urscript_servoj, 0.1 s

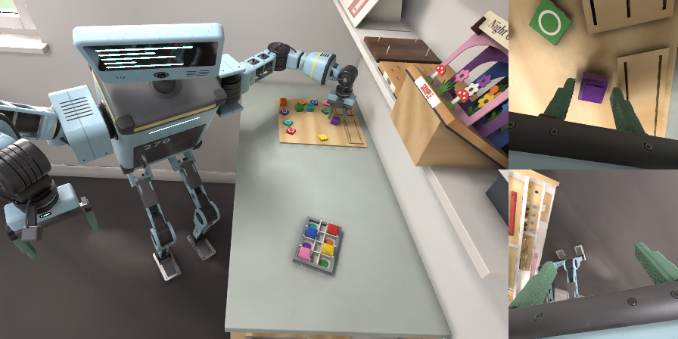R joints 11 130 34 99 127 -90 28, 466 -372 271, 0 0 -100, 0 -100 0, 110. L joints 121 115 -91 86 -89 87 -89, 220 742 37, 1 0 -100, 87 50 0, 50. Torso joints 325. Base. Camera 982 -276 856, -57 43 -70, 56 83 5
servoj([0.1959, 2.2731, 0.5871, 1.7228, 2.2248, -1.5694, 0.4883]) # right
rq_move(0) # right
servoj([2.1058, 2.0031, -1.5942, 1.4970, -1.5499, 1.5143, -1.5523]) # left
rq_move(139) # left
set_torso([0.325])
set_base([0.000, 0.000, 0.0000])

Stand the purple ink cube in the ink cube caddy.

servoj([2.1057, 2.0037, -1.5936, 1.4978, -1.5500, 1.5144, -1.5518]) # left
rq_move(232) # left
set_base([0.000, 0.000, 0.0003])
